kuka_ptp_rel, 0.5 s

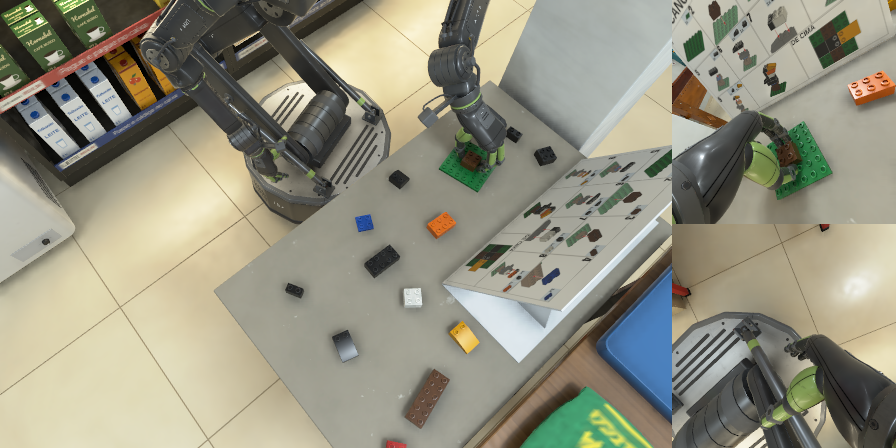R joints -45 13 -6 77 -133 23 -129, 9 -188 379, 2 78 -63, 27 -61 -75, 96, tips 15 -12 123, 21 106 124, 4 106 125, -13 107 122, -28 104 102. L joints 76 -12 -94 65 40 -74 80, 520 -174 765, 2 0 -100, -99 10 -2, 33, tips 15 -22 124, 24 -70 125, 7 -70 125, -10 -43 56, -22 -42 50. Torso joints 314. Base. Camera 550 -764 1624, -22 34 -92, 86 51 -2

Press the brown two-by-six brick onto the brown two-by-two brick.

L: PTP_REL {A1 3.68, A2 0.35, A3 3.71, A4 2.40, A5 2.83, A6 -4.50, A7 -2.17}
L: GRIP(45.6)
L: SET_thumb({thumb_x -0.1, thumb_y 4.1, thumb_z 0.0})
L: SET_index({index_x -0.1, index_y -4.9, index_z 0.1})
L: SET_middle({middle_x -0.1, middle_y -4.9, middle_z 0.0})
L: SET_ring({ring_x 0.3, ring_y 1.8, ring_z 7.2})
L: SET_little({little_x -0.5, little_y 1.1, little_z 5.7})
